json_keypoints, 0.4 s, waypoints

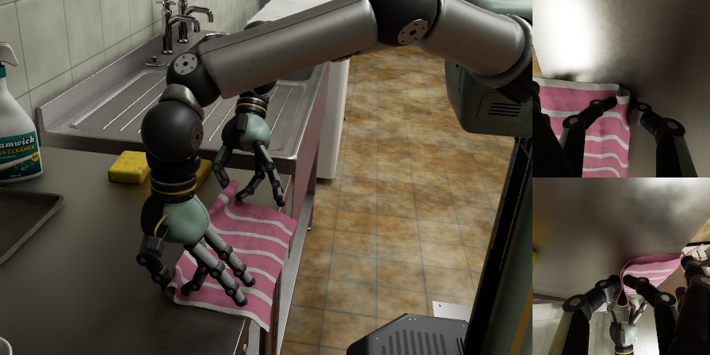R 545 349 41, 5 65 -75, -100 8 0, 1, tips 0 -10 145, 23 83 143, 0 9 147, -23 83 142. L 580 614 26, 0 1 -100, 100 -8 0, 11, tips 0 15 145, 23 -100 131, 0 -14 147, -23 -100 131. Camera 381 1247 529, 11 -89 -45, -99 -14 4
{"right": {"points": [539.3, 270.8, 132.0, 556.0, 348.5, 41.4, 534.7, 350.1, 41.3], "thumb": [0.0, -9.6, 145.1], "index": [23.0, 82.6, 142.6], "middle": [0.0, 9.5, 146.6], "ring": [-23.0, 83.0, 142.4]}, "left": {"points": [579.4, 612.8, 146.4, 595.3, 612.8, 26.5, 564.5, 615.2, 26.4], "thumb": [0.0, 14.9, 144.9], "index": [23.0, -100.4, 130.5], "middle": [0.0, -13.8, 146.7], "ring": [-23.0, -100.3, 131.2]}}

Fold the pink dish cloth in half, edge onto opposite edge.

{"right": {"points": [539.1, 271.3, 133.2, 578.5, 347.2, 42.6, 511.8, 352.3, 42.6], "thumb": [0.0, -33.7, 144.7], "index": [23.0, 101.7, 129.4], "middle": [0.0, 31.4, 146.5], "ring": [-23.0, 102.5, 129.2]}, "left": {"points": [579.0, 612.4, 146.3, 611.8, 611.5, 26.5, 548.0, 616.5, 26.1], "thumb": [0.0, 32.1, 144.9], "index": [23.0, -102.2, 128.7], "middle": [0.0, -30.7, 146.4], "ring": [-23.0, -101.7, 130.0]}}
